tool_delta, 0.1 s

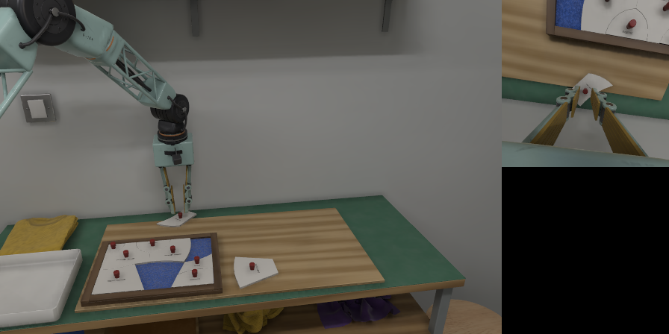R -243 626 1172, -1 100 7, -99 0 -15, 30. Base. Camera 691, 0 39 92, 100 1 0

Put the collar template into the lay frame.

R500499518500500500500 B500500500
